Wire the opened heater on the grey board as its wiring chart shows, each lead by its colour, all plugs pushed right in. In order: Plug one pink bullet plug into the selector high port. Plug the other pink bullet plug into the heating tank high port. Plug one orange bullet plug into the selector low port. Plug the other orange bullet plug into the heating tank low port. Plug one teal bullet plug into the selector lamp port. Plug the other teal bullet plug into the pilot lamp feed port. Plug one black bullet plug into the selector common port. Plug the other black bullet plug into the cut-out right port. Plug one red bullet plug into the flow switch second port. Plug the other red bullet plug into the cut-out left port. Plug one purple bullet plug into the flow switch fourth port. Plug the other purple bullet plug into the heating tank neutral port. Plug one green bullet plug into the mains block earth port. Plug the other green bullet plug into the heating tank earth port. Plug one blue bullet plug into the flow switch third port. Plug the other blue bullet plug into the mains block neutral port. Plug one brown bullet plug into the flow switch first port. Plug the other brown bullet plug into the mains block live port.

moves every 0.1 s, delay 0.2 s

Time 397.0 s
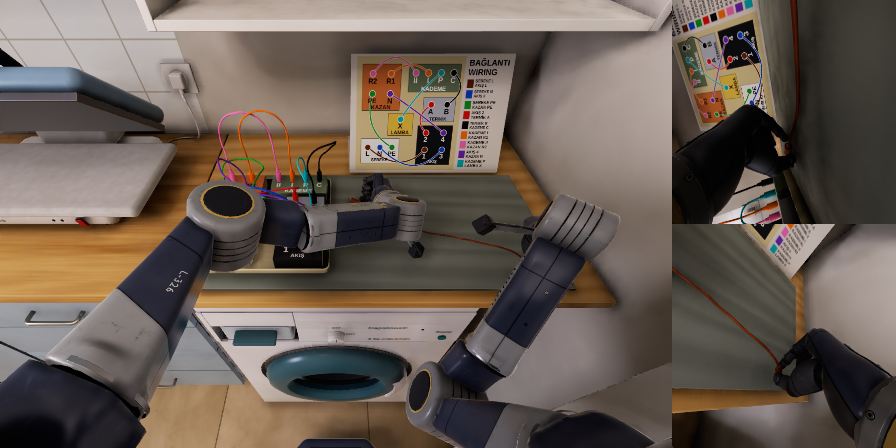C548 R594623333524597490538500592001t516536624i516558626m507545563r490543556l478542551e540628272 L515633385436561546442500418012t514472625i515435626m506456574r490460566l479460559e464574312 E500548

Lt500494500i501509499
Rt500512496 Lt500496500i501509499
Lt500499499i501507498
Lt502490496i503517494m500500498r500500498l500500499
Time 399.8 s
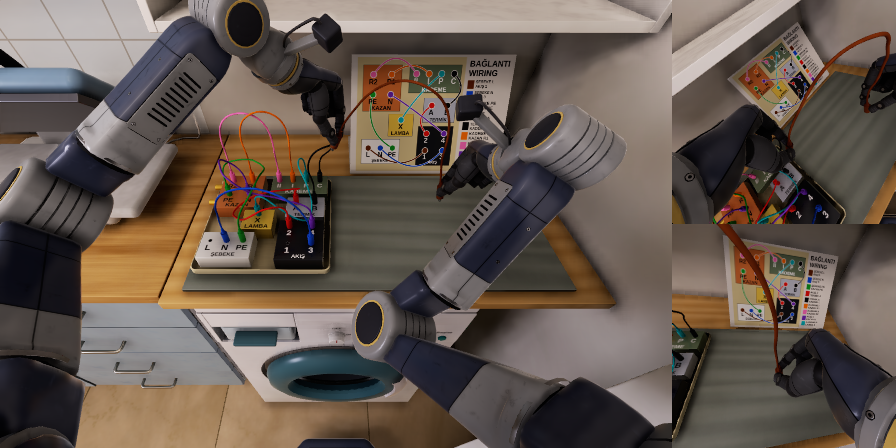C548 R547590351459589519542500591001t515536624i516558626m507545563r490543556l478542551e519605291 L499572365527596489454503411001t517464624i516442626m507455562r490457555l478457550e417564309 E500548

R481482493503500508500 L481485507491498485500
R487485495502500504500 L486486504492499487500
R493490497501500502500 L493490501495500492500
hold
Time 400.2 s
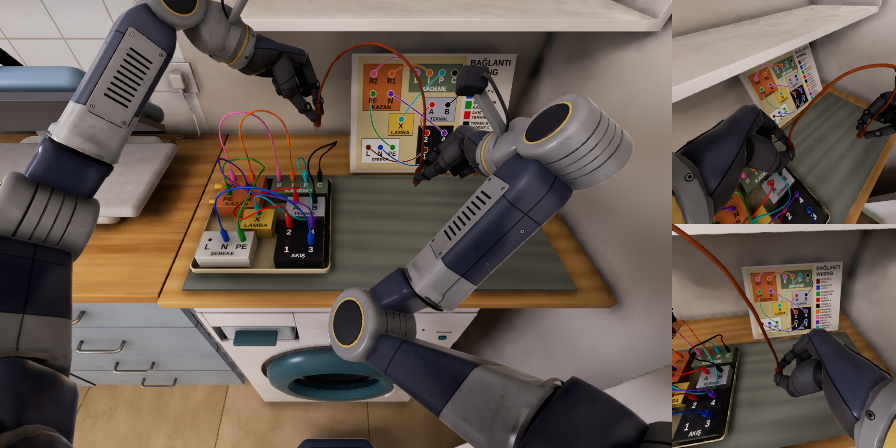C548 R536580349446580525543500590001t515536624i516558626m507545563r490543556l478542551e512599290 L490564369550584477457501410001t517464624i516442626m507455562r490457555l478457550e414566307 E500548

L501499499
hold
hold
Lt499488496
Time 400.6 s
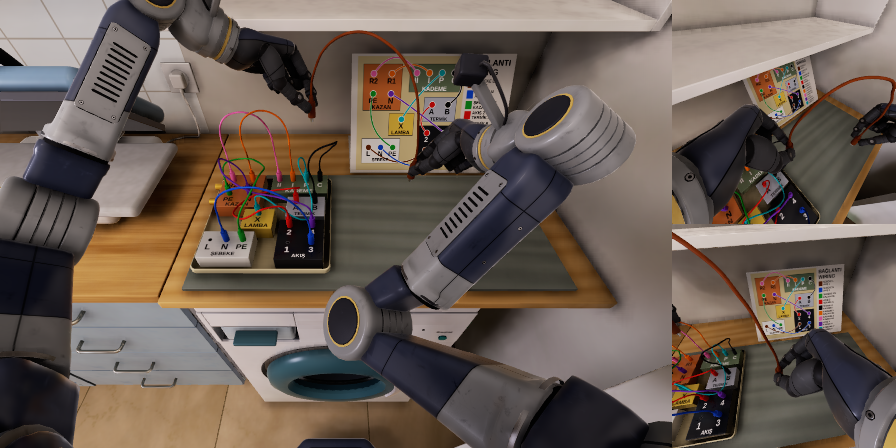C548 R534577348444579526543500590001t515536624i516558626m507545563r490543556l478542551e511598290 L488561370556579473457500410001t517464624i516442626m507455562r490457555l478457550e414567307 E500548

L501499498
R502500498 L502499498
hold
L502500498
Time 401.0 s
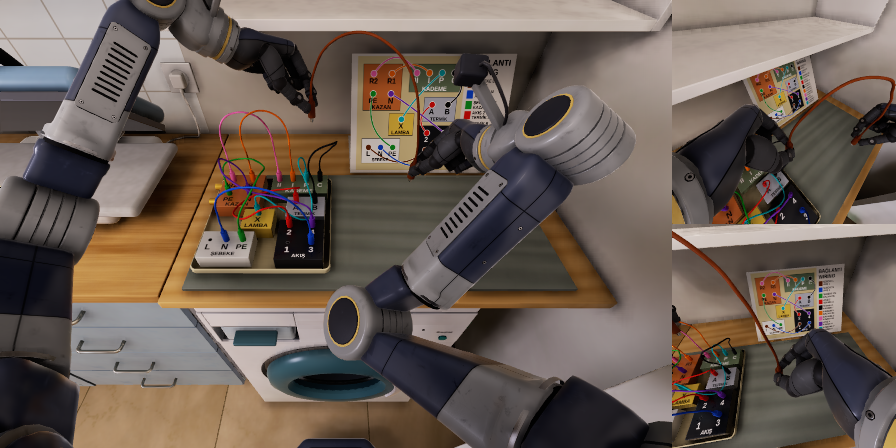C548 R534577348444579526543500591001t515536624i516558626m507545563r490543556l478542551e511598290 L489561370556579473457500410001t516464624i516442626m507455562r490457555l478457550e414567307 E500548

hold
hold
R493504499500503500500t501513496i502485494 L493503495500497500500t501487495i502514495
R484510500500507499500t502514496i503484494 L484508491501494500500t501486495i503515495
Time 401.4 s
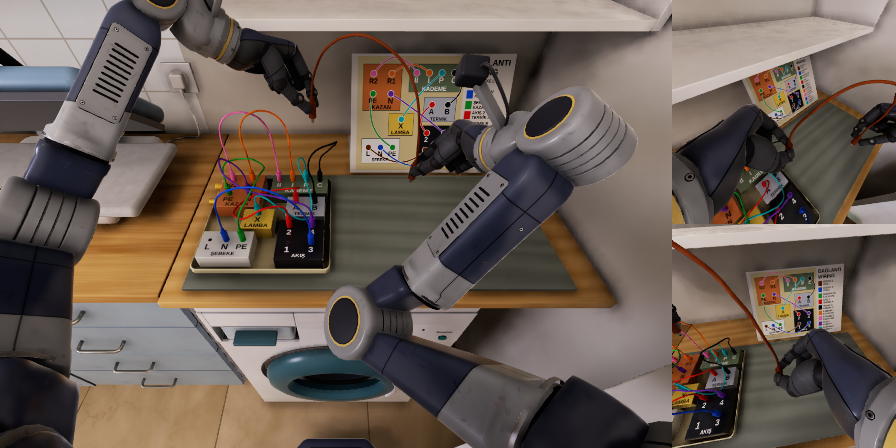C548 R534578348444579526543500590001t515536624i516558626m507545563r490543556l478542551e511598290 L489561369556579473457500410001t516464624i516442626m507455562r490457555l478457550e414567307 E500548

R475516499500510499500t502514495 L472512487501491500500
R469521498501512500500t502515495 L463515484501489500500e470522475
R465524496501514500500 L460520483501488500500e469523470
R465526494500514499500 L461523484501489500500e473525468
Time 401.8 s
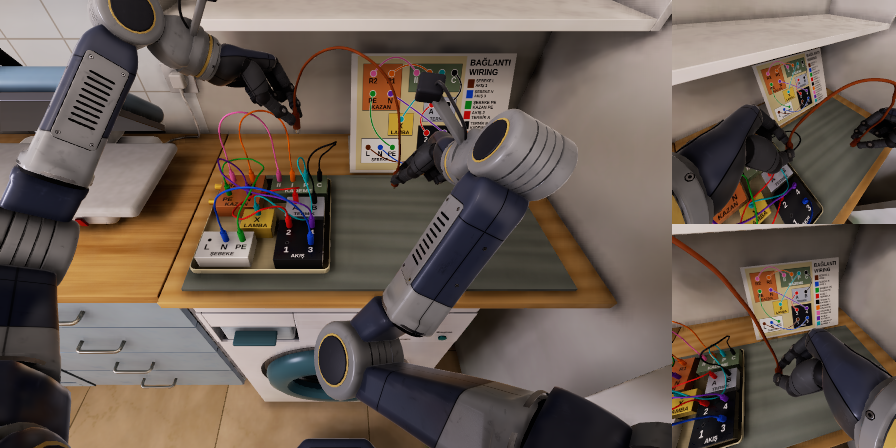C548 R526583349448579532553500585001t515535624i517558626m507545563r490543556l478542551e507604281 L480565366558579480467501406001t516464624i517442626m507455562r490457555l478457550e407572302 E500548

R465528492500514499500 L462526486501490500500e478527467
R465528490500515500500 L463529488501490500500
R465527488500515500500 L465530488501490500500
R465525487500515500500t502516494i502483493 L466530487500491501500
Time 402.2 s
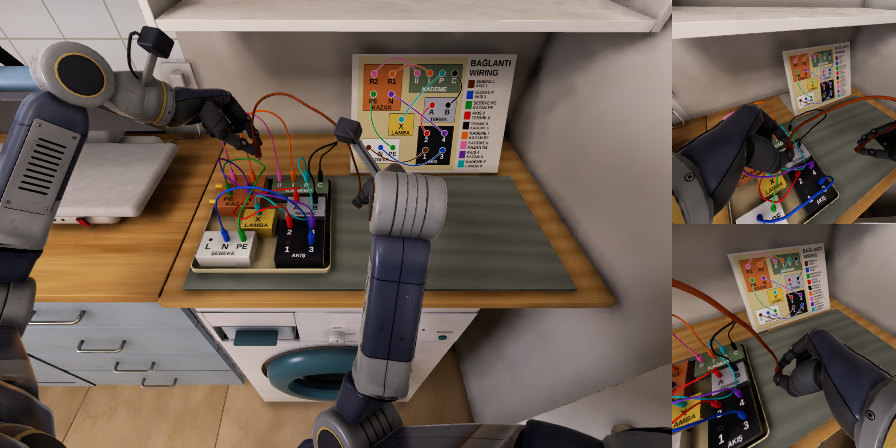C548 R510596347457580543570499571001t515536624i517558626m507545563r490543556l478542551e508617261 L462577360561579492484503401000t516464624i517442626m507455562r490457555l478457550e394584288 E500548

R463523486500515500500t502519493i502480492 L467532487500491501500
R462522487500515500500t502516494i501483493 L468534487501491500500e498528463
R463520490500515500500t503519493i503481492 L469534486501490500500e501528461
R465516493500514500500t503522491i504478490 L471535485501490501500e507528462
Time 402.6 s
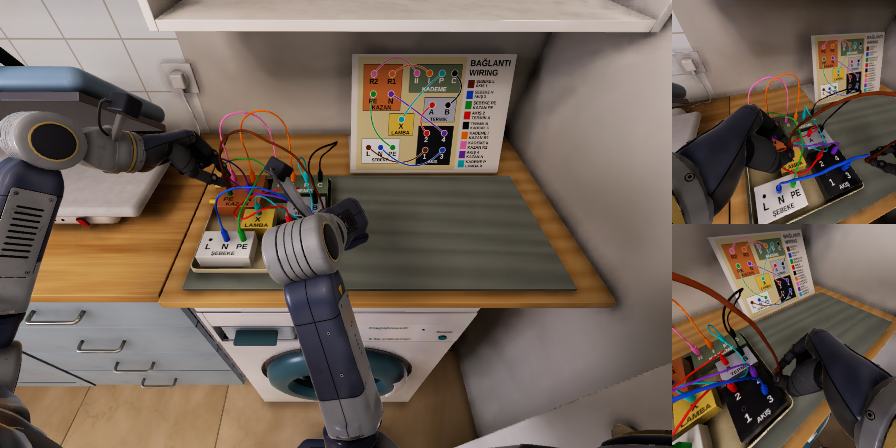C548 R494607342469580552585498553001t515536624i516557626m507545563r490543556l478542551e510622249 L446591356561579503499504400000t516464624i517442626m507455562r490457555l478457550e391598272 E500548

R470511497500511501500t502519493i503481492 L477535485501491501500
R477507502500508501500t501515495i500485494 L483533486500492500500
R487504505t503518494i502482493 L492524490500495500500
R494503507t502515495i503485495 L498515495
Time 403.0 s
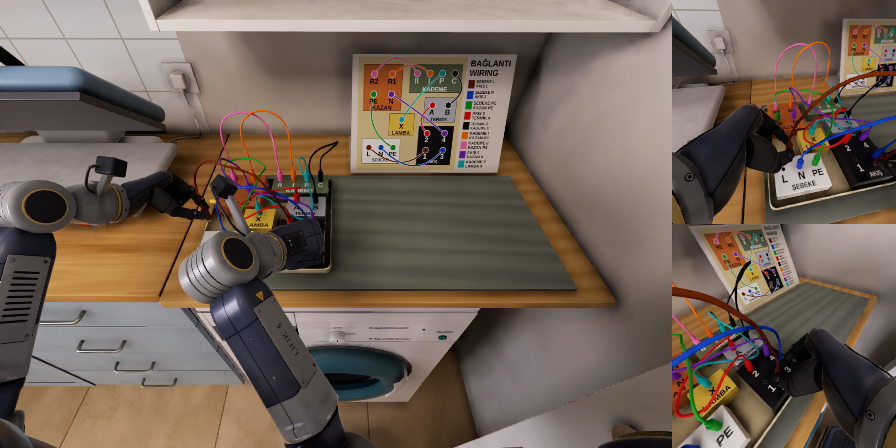C548 R481613340479580557593498537000t516536624i517557626m507545563r490543556l478542551e504617248 L435605351560579512512506401000t516464624i517442626m507455562r490457555l478457550e394611255 E500548

R497502509 L502512499t502486495
R498502511500500500500 L502511500500500501500
R499501507i502484494 L502506500
hold
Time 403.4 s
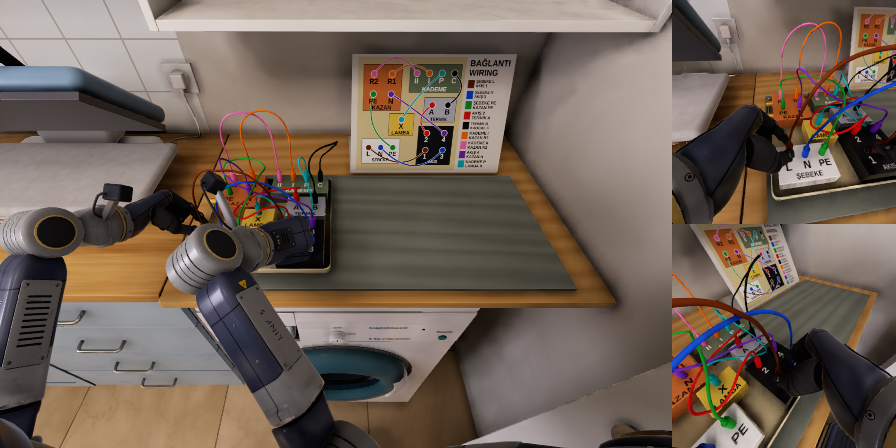C548 R476615344481580557594498534001t516536624i517558626m507545563r490543556l478542551e501614250 L433615349560579515517506402000t516464624i517442626m507455562r490457555l478457550e399617249 E500548

hold
hold
hold
hold
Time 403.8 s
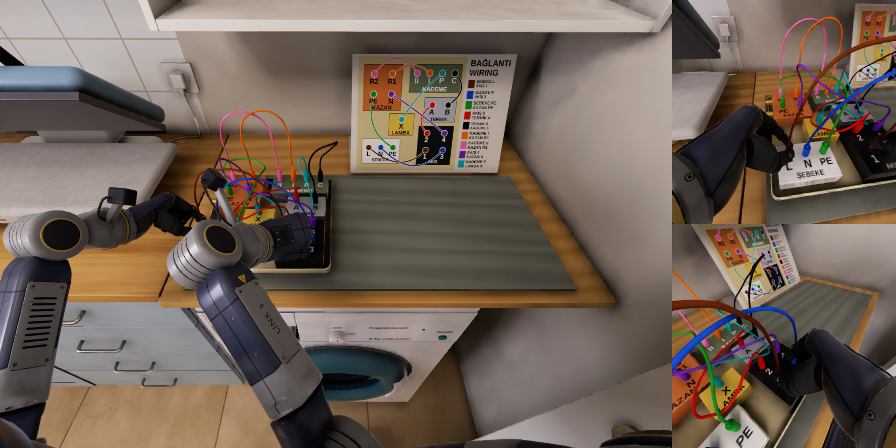C548 R476615345481580557594498534001t516536624i517558626m507545563r490543556l478542551e501614252 L433616349559579515517506402000t516464624i517442626m507455562r490457555l478457550e400618248 E500548

hold
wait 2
R502501499499501501500t501513496i501486495 L500500499500500501500t503487496i501513495
R502502500497501501500t501511496i501488495 L500501500501500502500t503489497i501512496
R501503500t501510497i501489496 L500501500501500502500i500511496
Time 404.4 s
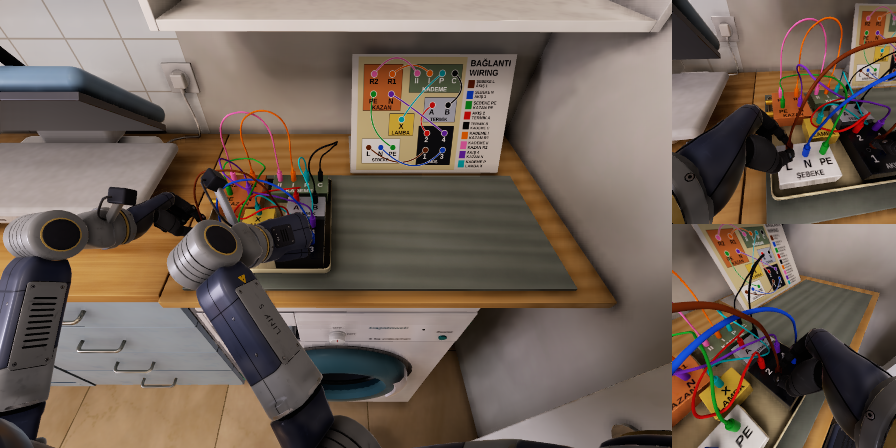C548 R476616345481580557594498534001t516536624i517558626m507545563r490543556l478542551e501614252 L433616349559579515517506402000t516464624i517442626m507455562r490457555l478457550e400618248 E500548

R501503499 Lt501490497i501510497
R501504499t501510497i501490497 L501502498
R501505499 L501504498i502509497
R501505499t501509497 L501504499t500491497
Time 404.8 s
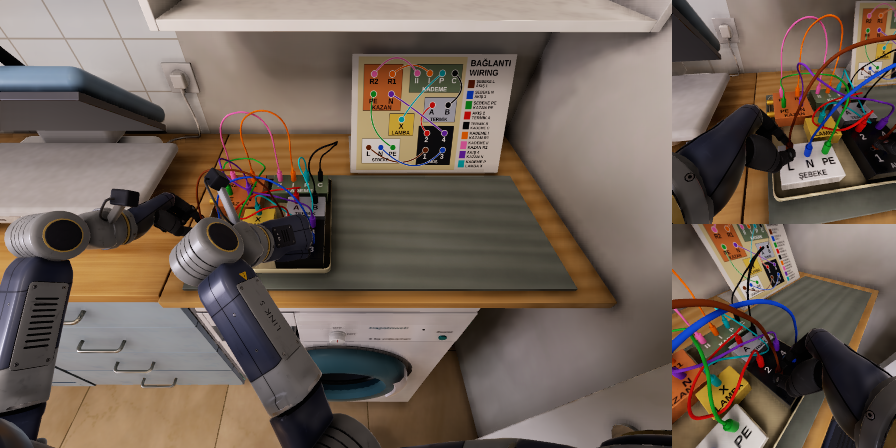C548 R476617346481581555594500533001t516535624i516558626m507545563r490543556l478542551e501613252 L432617349558580515517507402001t518464624i516442626m507455562r490457555l478457550e400618248 E500548

R501505499t501511496i502489496 L501503499i501509497r500500501l501501501
Rt500512496i502487496 L501502499
Rt500514496i502485495 Lt499491497i501510497m500500501
Rt500516495i503484494 L501501500t499489496i502512496
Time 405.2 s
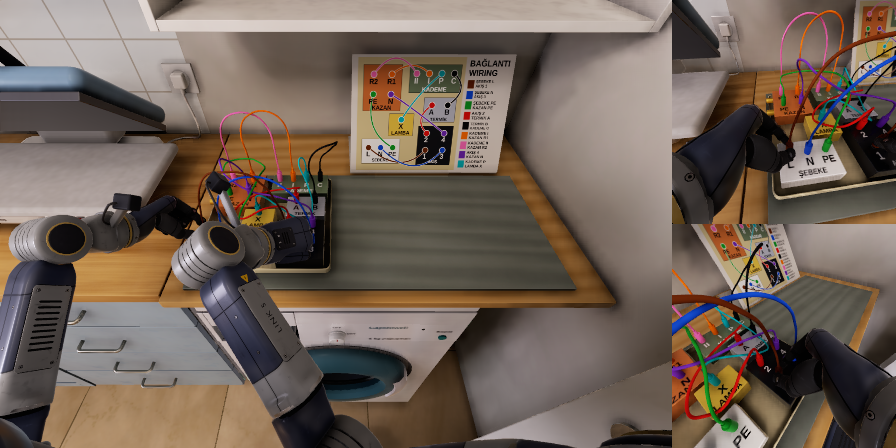C548 R476618346481581556594500533001t517536624i516558626m507545563r490543556l478542551e501614252 L432618349558580516517507402001t517464624i516441626m507455562r490457555l478458550e401619248 E500548

Rt500517494i503482493 Lt499488496i502514496
Rt500518494 Lt500486495i503516495
Lt500485495i503517494
Rt500519493i503481493 Lt500483493i503520492
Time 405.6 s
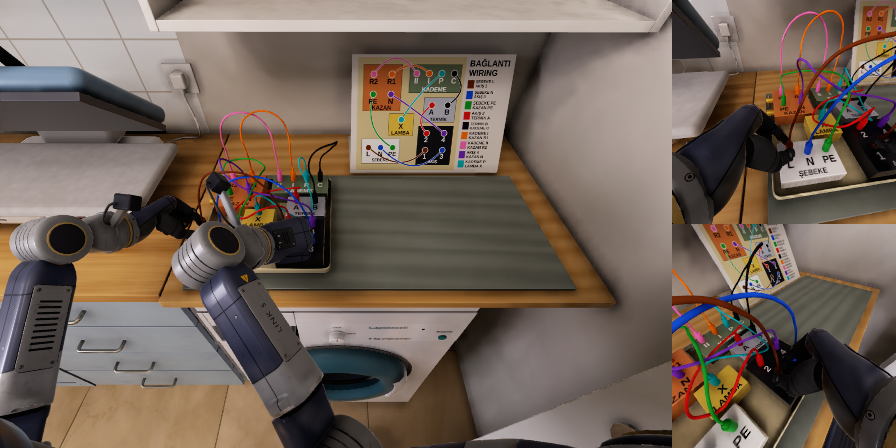C548 R476618346481581556594500533001t517536624i516557626m507545563r490543556l478542551e501614252 L432618349558580516517507402000t517463624i516441626m507455563r490457556l478458551e401619248 E500548

R501502499t501527488i505473487 L501500499501500501500t502474488i505528486
R501500499t502530486i506470485 L501500498502500501500t502470486i506531485
R501503499t502531486i506469484 L501503498502500500500e503503494
R501508500t502530486 L502509498m500500499e504504493
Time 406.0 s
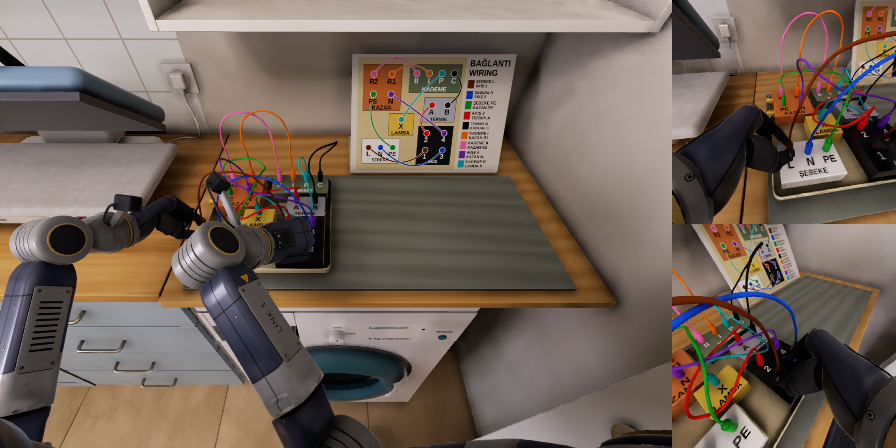C548 R476618346481581556594500533000t516536624i516557626m507545563r490543556l478542551e501614252 L432618349557580517517508402000t517463624i516442626m507455563r490457556l478458551e401619247 E500548

R501511499 L502512498i506531484
R502514500 L502513499
R501514501 L501512500
Re500501497 L501509501
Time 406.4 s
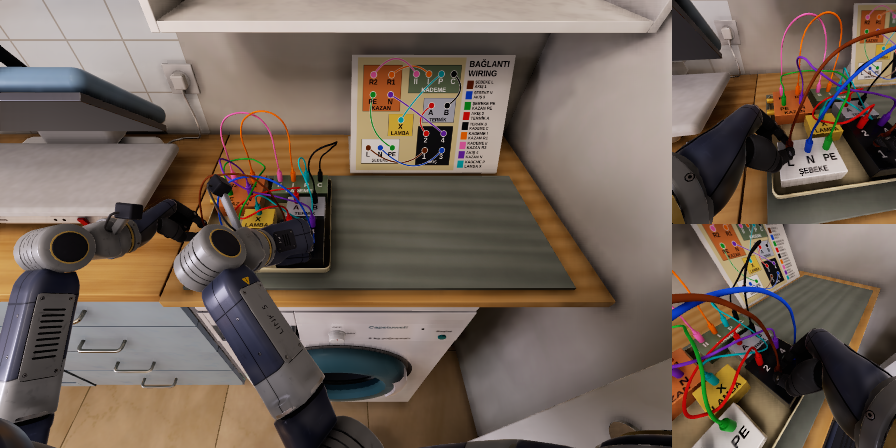C548 R476620346480580557594500533000t517537624i517558626m507545563r490543556l478542551e501615253 L432620349558579519517511402000t518462623i516442626m507455563r490457556l478458551e402621246 E500548

R501510501 L502509500t500473487i506532484r500500499
hold
R501506501 L502505500
R501502501 L502501500
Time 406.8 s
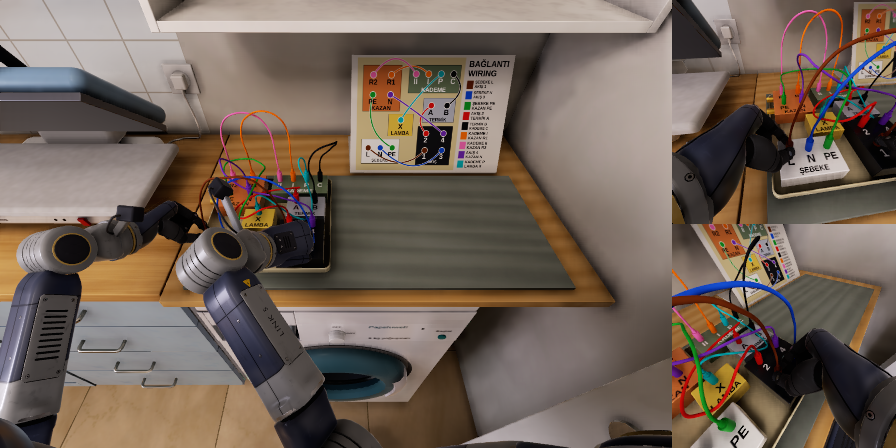C548 R476621347480580557594500533000t518537624i517557626m507545563r490543556l478542551e502615252 L432621349558579519517511402000t518462623i516442626m507455562r490457556l478458551e403621246 E500548

R501500501 L502500500
Lt502473487i506532483
hold
hold
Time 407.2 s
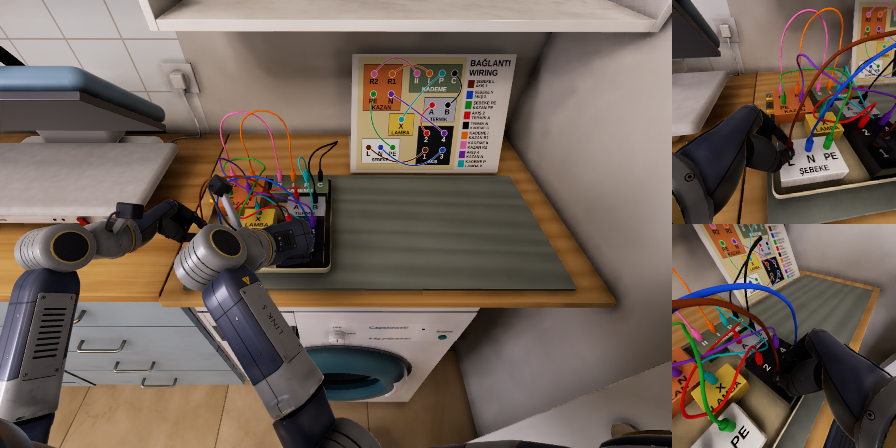C548 R476620346481581555594500533000t517537624i516557626m507545563r490543556l478542551e501614251 L432620349558580518517510402000t517462624i516442626m507455562r490457556l478458551e403621246 E500548

R501499499 L501499499500500500500
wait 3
R501501499t502523490i504475489 L501500499t501478491i504524489
Rt500508497i501491497 Lt500492497i501509497
Rt500499500i500501500 Lt500501500i500499500
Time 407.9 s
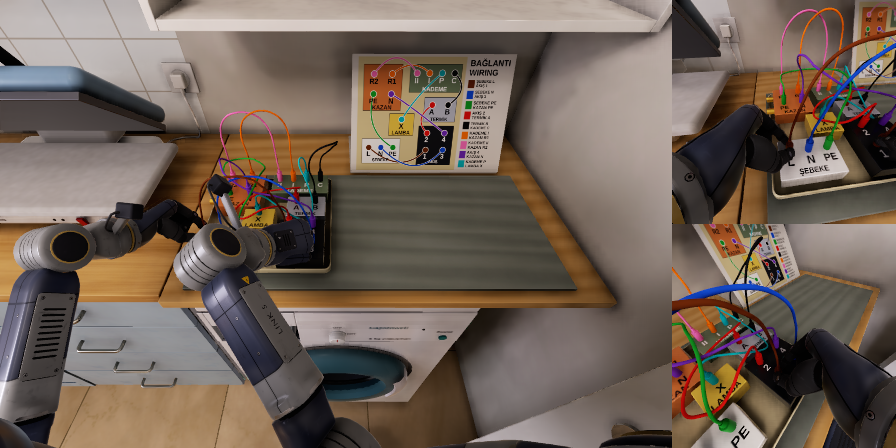C548 R476620346481581555594500533000t517537624i516557626m507545563r490543556l478542551e501614251 L432620349558580518517510402000t517463624i516442626m507455562r490457556l478458551e403621245 E500548

Rt500498500i500502500 Lt500502500i499498500
R501500499t500497500i500503500 L501499499t500503500i500497500
R501499499t500496500i500504500 L500498499t500504500i500497500
R502496497t499493500i499507499m500498503r500498504l500498504 L496493500t499508500i499494499m500501505r500500503l500501502
R503493493t499495500i499505499m500499503r500499503l500499503 L490487500t498505500i499495499m500501504r500501504l500502505
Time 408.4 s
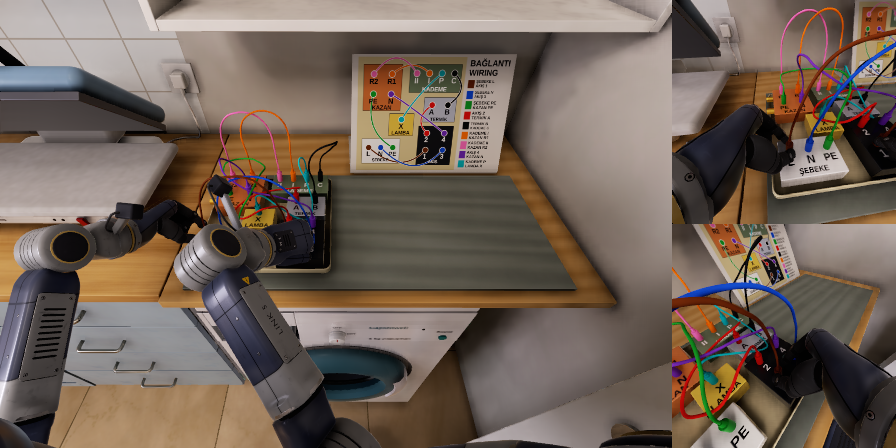C548 R476620346481581555594500533003t517534624i516560626m507545563r490543556l478542551e501614251 L432620349558580518517510402003t517465624i516440626m507455562r490457556l478458551e403621245 E500548

R507490489501496500500m500499507r500498507l501498506 L482480501498503499500i499497499m500501508r500502507l500501504
R512486488501491500500t499500500m500500504r500499504l501500503 L476474502497506499500m500500505r500501504
R518484488501487501500l500500503 L478469498496509499500i500501500r500499504l501501503
R522484488500484501500m500499504r500500502l500500502 L483467493494510498500t500500501m500500502r500500502
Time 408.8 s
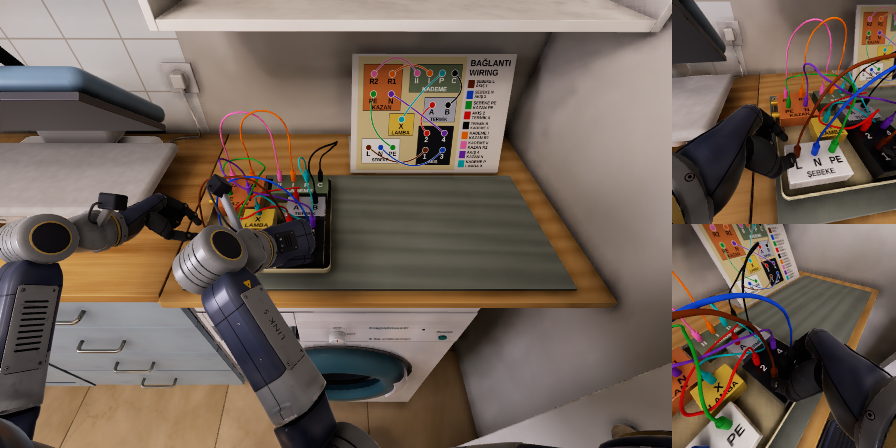C548 R477617343479581555593500536012t516528624i515566625m507544566r490541560l478540554e502616249 L427615349558580516515508402011t516471624i515434625m507456567r490458560l478460555e398617247 E500548

R523484488500482500500r500500502 L489472495495508498500m500500502r500500502l501501503
R522484488501482501500r500500502 L494480500498506499500e487479511
R521485489501483501500m500500502r500500502l501500501 L497490501499503500500m499500502r500501501l500500502e493488506
R519485489500483500500m500501502r500500502 Lm499500502r500501501l500500501
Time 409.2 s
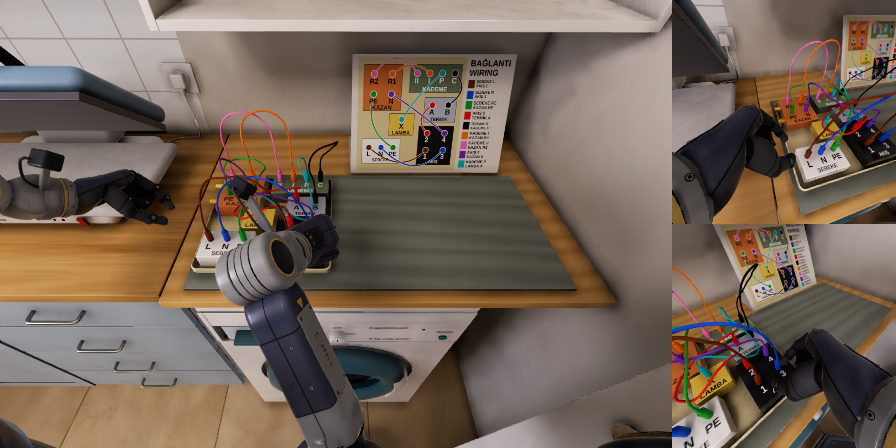C548 R484611338468580550584500554011t515528624i515566625m507543571r490540563l478540558e510622246 L419603347561579503503502400011t515472624i515434625m507456571r490459564l479461558e389605255 E500548

R517487490500482500500 L501499499r500501501
R515488490501482501500l500499501
R513490491501483501500 Lm500500501r500500501
R511492493501485500500
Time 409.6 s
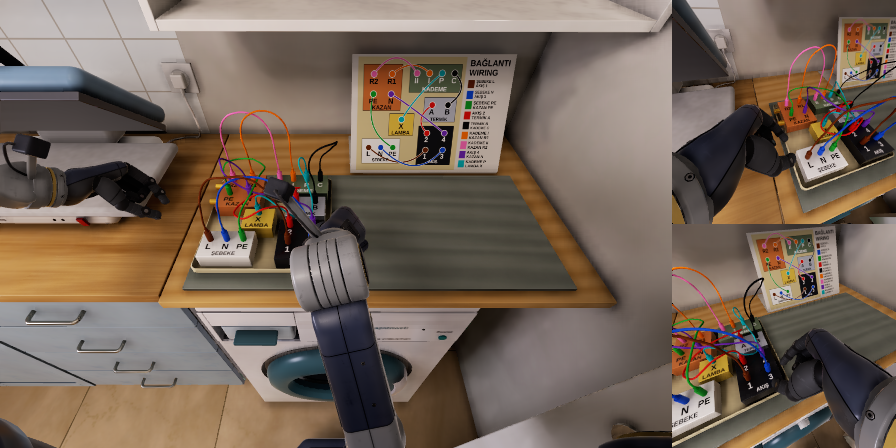C548 R493604333453580538564500577011t515528624i515566625m507543574r490540566l479540559e515625246 L418600348562579500499500400011t515471625i515435625m506456574r490460565l479461560e387602256 E500548

R508494495500489500500
R506496497500494501500
R504498498
hold
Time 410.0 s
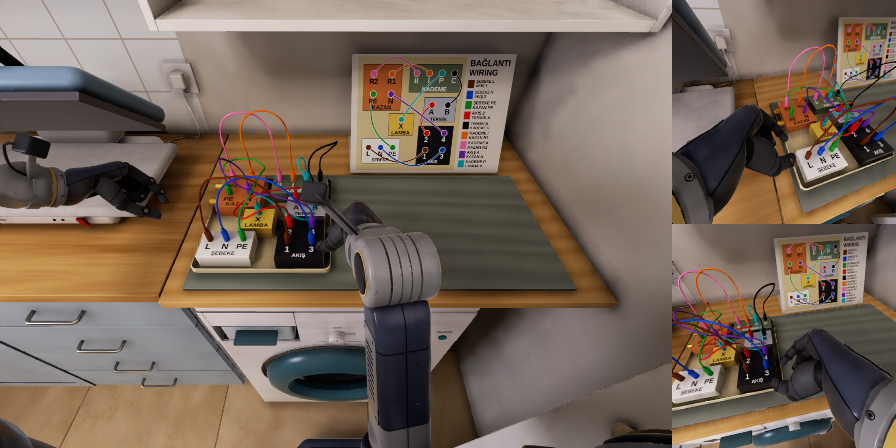C548 R497601330446579529546500589012t515528624i515566625m507543574r490540566l479539560e516626249 L418600348562579500500500400011t515471625i515435625m506457574r490460566l479461560e387602256 E500548

hold
hold
hold
hold
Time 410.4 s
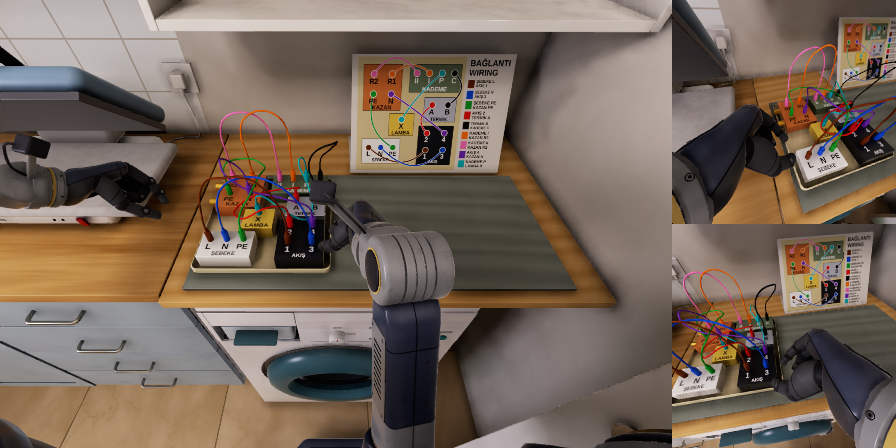C548 R498600329444578527543500590012t515528624i515566625m507543574r490540566l479539560e516626249 L418600348562579500500500400011t515471625i515435625m506457574r490460566l479461560e387602256 E500548

hold
hold
hold
hold
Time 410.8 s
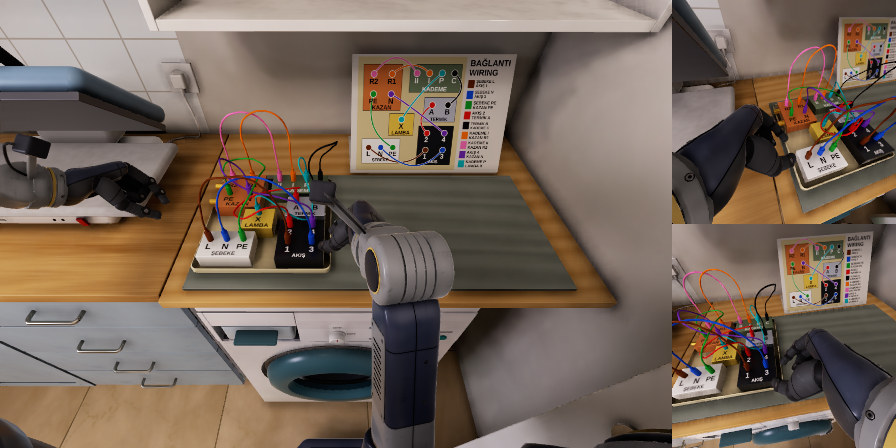C548 R498600329444579527543500590012t515528624i515566625m507543574r490540566l479539560e516626249 L418600348562579500500500400011t515471625i515435625m506457574r490460566l479461560e387602256 E500548

hold
hold
hold
hold
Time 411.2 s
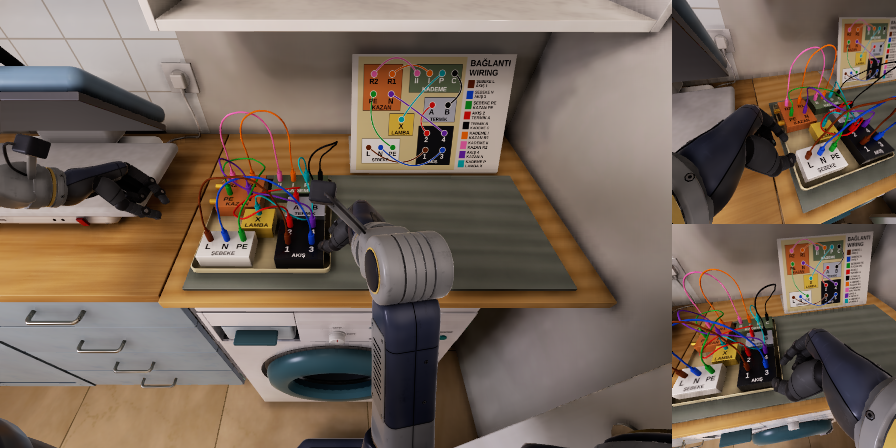C548 R498600329444579527543500590012t515528624i515566625m507543574r490540566l479539560e516626249 L418600348562579500500500400011t515471625i515435625m506457574r490460566l479461560e387602256 E500548

done
